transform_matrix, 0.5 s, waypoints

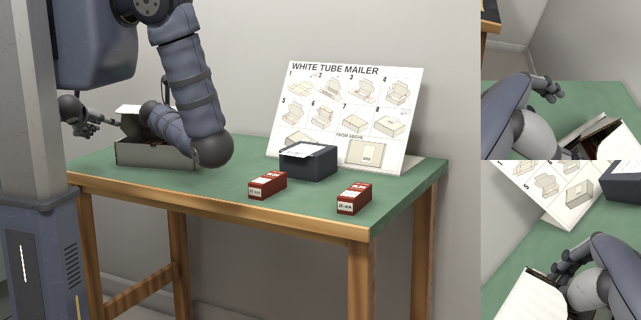R 486 -40 916, 79 46 -40, 42 -89 -18, 0, tips 15 38 124, 25 50 124, 7 53 125, -10 43 55, -22 42 51. L 412 222 925, 85 -30 -44, -24 -95 17, 79, tips 15 0 125, 24 -94 125, 7 -94 125, -10 -41 63, -21 -39 59. Base. Camera -1080 -984 1355, 85 44 -28, 45 -89 -4
right matrix: 0.438 0.425 0.792 0.486 0.028 -0.887 0.460 -0.040 0.898 -0.180 -0.401 0.916; gripper: 0.000; thumb: 0.015 0.038 0.124; index: 0.025 0.050 0.124; middle: 0.007 0.053 0.125; ring: -0.010 0.043 0.055; little: -0.022 0.042 0.051
left matrix: 0.473 -0.245 0.846 0.412 0.036 -0.954 -0.296 0.222 0.880 0.171 -0.443 0.925; gripper: 0.079; thumb: 0.015 0.000 0.125; index: 0.024 -0.094 0.125; middle: 0.007 -0.094 0.125; ring: -0.010 -0.041 0.063; little: -0.021 -0.039 0.059
base: 0.000 0.000 0.000

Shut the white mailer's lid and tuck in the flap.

right matrix: 0.458 0.434 0.776 0.487 0.043 -0.882 0.469 -0.038 0.888 -0.182 -0.423 0.910; thumb: 0.022 0.066 0.111; index: 0.020 0.038 0.119; middle: 0.006 0.044 0.120; ring: -0.010 0.042 0.056; little: -0.022 0.042 0.050
left matrix: 0.542 -0.641 0.543 0.452 -0.404 -0.766 -0.500 0.255 0.737 0.051 -0.674 0.961; gripper: 0.080; middle: 0.007 -0.095 0.125; ring: -0.010 -0.040 0.066
